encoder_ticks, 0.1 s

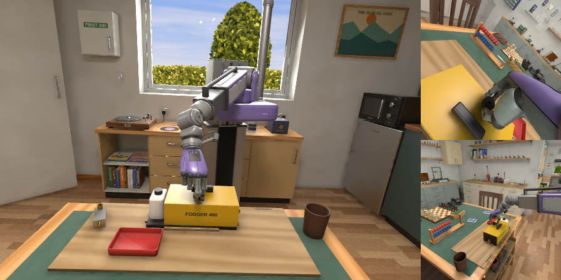R joints 40 76 107 27 -49 -49, 601 -358 416, -1 -1 -100, 100 -6 -1, 20, tips 16 29 121, 25 64 123, 6 65 123, -8 29 64, -17 31 56. Torso joints 706. Base. Camera 1175 -511 758, -92 29 -28, 29 96 5
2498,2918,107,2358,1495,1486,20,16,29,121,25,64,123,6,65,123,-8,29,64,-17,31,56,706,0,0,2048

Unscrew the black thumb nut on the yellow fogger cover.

2532,2929,153,2470,1293,1142,6,14,45,115,22,53,121,5,51,118,-9,29,62,-17,31,57,706,0,0,2048
